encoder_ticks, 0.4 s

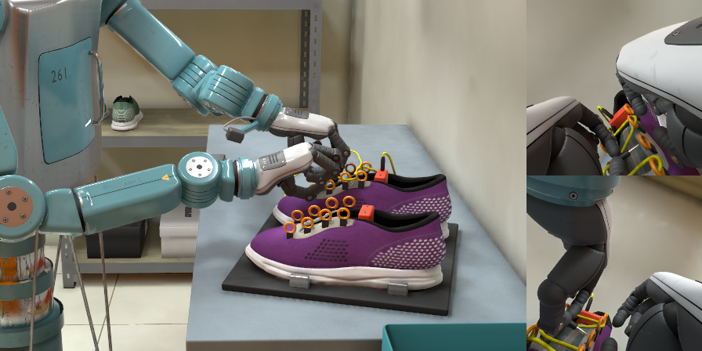R joints 28 17 -37 92 -30 -15 76, 615 -42 105, 64 53 -56, 67 -3 74, 7, tips 17 31 107, 18 63 108, 6 43 74. L joints 57 4 -64 86 -13 -87 68, 605 12 102, 38 13 -92, -91 -12 -40, 0, tips 18 -37 106, 20 -53 108, 7 -45 62. Torso joints 286. Base. Camera 839 -1374 555, -23 92 -31, 97 25 1
2371,2236,1630,3096,1705,1879,2916,7,17,31,107,18,63,108,6,43,74,2693,2091,1318,3030,1899,1057,2818,0,18,-37,106,20,-53,108,7,-45,62,286,0,0,2048

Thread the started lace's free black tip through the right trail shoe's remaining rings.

2352,2201,1642,3105,1650,1833,2894,7,17,31,107,17,63,108,6,43,74,2679,2114,1329,3047,1916,1120,2825,0,19,-41,104,20,-48,105,7,-45,62,286,0,0,2048
